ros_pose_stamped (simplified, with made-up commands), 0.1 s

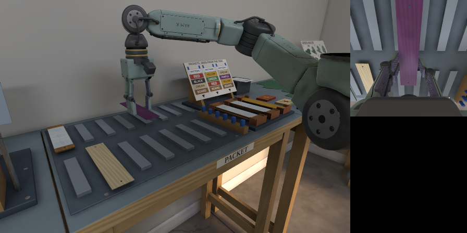R 693 179 69, 1 1 -100, 1 -100 -1, 45. Base. Camera 151 440 260, 75 -55 -36, -59 -80 -1
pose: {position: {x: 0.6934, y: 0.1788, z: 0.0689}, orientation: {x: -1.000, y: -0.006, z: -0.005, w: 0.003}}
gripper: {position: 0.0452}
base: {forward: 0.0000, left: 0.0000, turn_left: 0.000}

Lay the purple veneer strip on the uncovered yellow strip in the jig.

pose: {position: {x: 0.6731, y: 0.1268, z: 0.0689}, orientation: {x: -1.000, y: -0.006, z: -0.001, w: 0.000}}
gripper: {position: 0.0394}
base: {forward: -0.0001, left: 0.0002, turn_left: 0.000}
